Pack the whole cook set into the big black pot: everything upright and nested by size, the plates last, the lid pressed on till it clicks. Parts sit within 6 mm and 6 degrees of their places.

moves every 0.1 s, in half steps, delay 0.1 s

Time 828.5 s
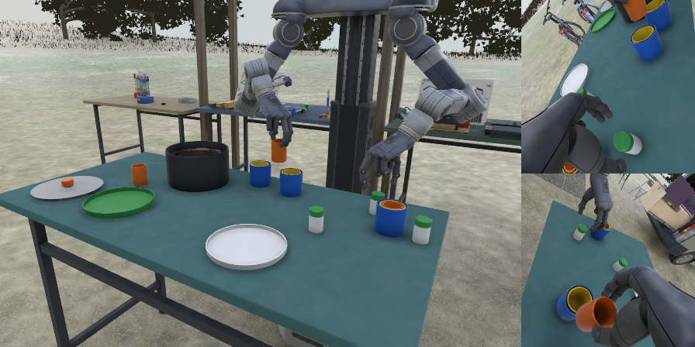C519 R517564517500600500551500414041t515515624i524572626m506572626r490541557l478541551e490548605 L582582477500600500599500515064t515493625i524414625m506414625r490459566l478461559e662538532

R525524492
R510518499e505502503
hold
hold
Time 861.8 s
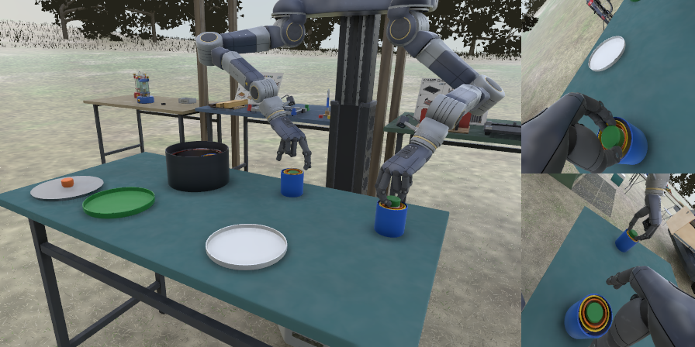C519 R526580514500600501572500430096t515490623i524602626m506604625r490540566l479539560e457497582 L582585451500600500592500540029t515476624i524433625m506432625r490457556l478458551e661529514

L499498496
hold
hold
hold
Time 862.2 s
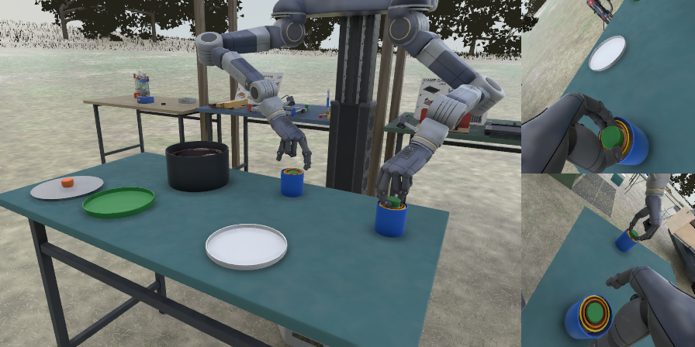C519 R526580514500600501572501430096t515490623i524600626m506604625r490540566l479539560e457497581 L582585451500600500592500540029t515476624i524433625m506432625r490457556l478458551e661529514

R500516503t500507501i500500499m500496500 Lt500488497i499506499m500507498
R498534504497500500500t500515501i500493499m500488500 L501500502500502500500t500496499i500502499m500502499
R498540504m500488500 Lt500501500i500499500m500499500
R500536503t500511500i500495498m500488500 L500500503500498500500t500502500i500498500m500498500
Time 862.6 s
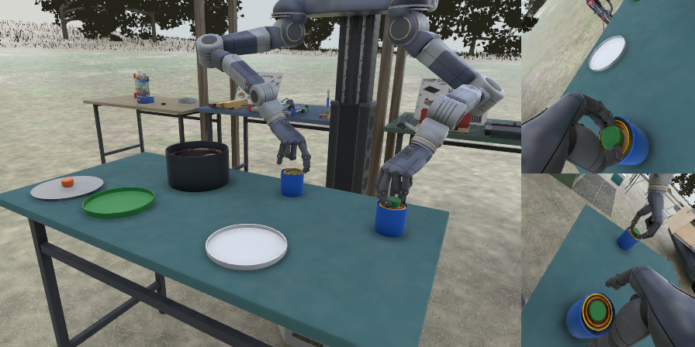C519 R525583514500600500572500430087t515496625i524597627m506599625r490540566l479539560e457499582 L582585450500600500592500539029t515477624i524433625m506432625r490457556l478458551e661529514

R500522503t500510500i500492499m500488500 Lt500503500i500497500m500497500
Rt500505500i500489500m500494500 L501496502t500504500i500496500m500495500
R500500503t499500500i500494500m500501500 L501488502t500511500i500486500m500485500r500502504l501502502
R500496503t500505500i500499500m500499500 L500478503t500519500i500480500m500478500l501503503
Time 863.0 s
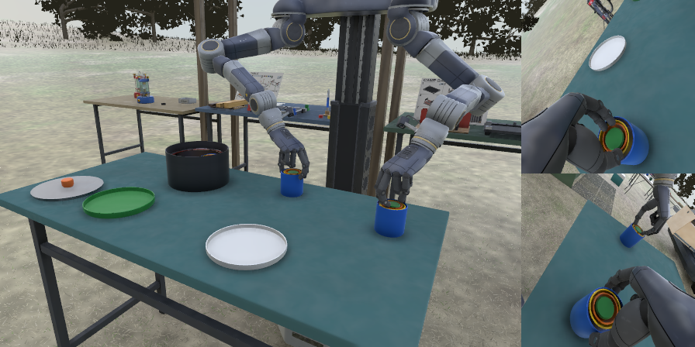C519 R525588514500600499572500430067t515506625i524588625m506588625r490540566l479539560e458503582 L582585450500600500592500540036t515480624i524429625m506429625r490457556l478458551e661529514

R500476503t501513499i500498500m500496499r500501498l500501498 L501474504t500524500i499476500m500475500r500502507l500502505
R498450501500498500500t501520499i499494500m500491499r500500497l501500497 L502478506t500521500i499478500m500479500r500500504
R488422505500496500500t501519499i499492500l501501497e485446507 L501486504t500514499r500500502l500500502
R475404508500494500500t501519499i499490500m500489499r500500497l501501497 Lr500500502l501500502
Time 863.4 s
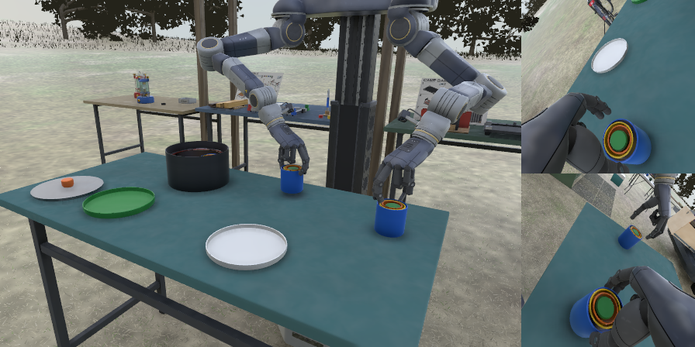C519 R525583514500600500572500431066t515508624i524588625m506589625r490541564l479539558e457500583 L582580451500600500592500540088t515505625i524402626m506402626r490459562l478461556e662528514

R458404512500492500500r500500497 Li500499500
R441414517500492500500l500500498
R422430520502492499500r500500497l500500498 Lr500500502l500500502
R410446522502492499500e491492569
